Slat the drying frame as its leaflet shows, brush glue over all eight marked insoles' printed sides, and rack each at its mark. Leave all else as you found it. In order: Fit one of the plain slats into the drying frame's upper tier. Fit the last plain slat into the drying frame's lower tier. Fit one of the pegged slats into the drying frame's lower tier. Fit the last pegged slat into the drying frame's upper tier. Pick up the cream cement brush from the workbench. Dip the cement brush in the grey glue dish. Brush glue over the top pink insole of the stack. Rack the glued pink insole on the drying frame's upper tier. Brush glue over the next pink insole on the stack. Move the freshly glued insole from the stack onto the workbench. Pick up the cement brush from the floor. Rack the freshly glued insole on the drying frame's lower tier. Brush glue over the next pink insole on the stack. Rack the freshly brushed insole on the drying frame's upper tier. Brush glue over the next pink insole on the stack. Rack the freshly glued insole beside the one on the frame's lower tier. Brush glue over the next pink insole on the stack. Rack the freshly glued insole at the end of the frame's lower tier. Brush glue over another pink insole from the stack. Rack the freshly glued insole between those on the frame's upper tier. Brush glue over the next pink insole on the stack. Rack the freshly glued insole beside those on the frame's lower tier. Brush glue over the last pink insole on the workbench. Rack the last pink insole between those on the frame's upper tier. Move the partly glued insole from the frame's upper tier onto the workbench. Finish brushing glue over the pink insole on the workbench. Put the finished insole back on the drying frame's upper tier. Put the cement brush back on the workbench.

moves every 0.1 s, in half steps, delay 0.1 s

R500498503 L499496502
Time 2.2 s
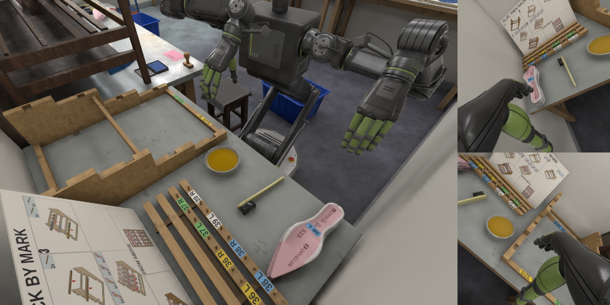C548 R495603413501600500435501424096t515488623i521606624m504606625r487607622l472604602e452559481 L577597350500600500565500576096t515512623i521394624m504394625r487393622l472396602e644593402

hold
hold
hold
hold
hold
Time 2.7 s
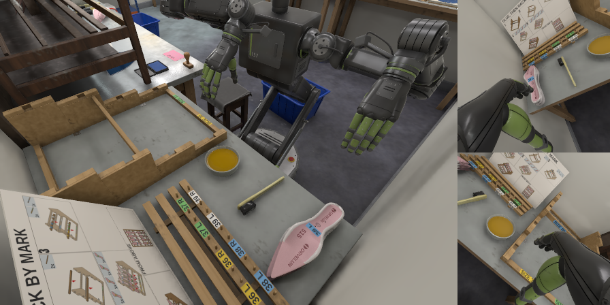C548 R495603413501600500435501424096t515488623i521606624m504606625r487607622l472604602e452559481 L577597350500600500565500576096t515512623i521394624m504394625r487393622l472396602e644592402

hold
hold
hold
hold
hold
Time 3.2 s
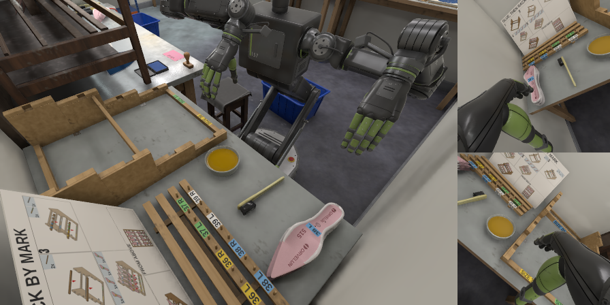C548 R495603413501600500435501424096t515488623i521606624m504606625r487607622l472604602e452559481 L577597350500600500565500576096t515512623i521394624m504394625r487393622l472396602e644592402

hold
hold
hold
hold
hold
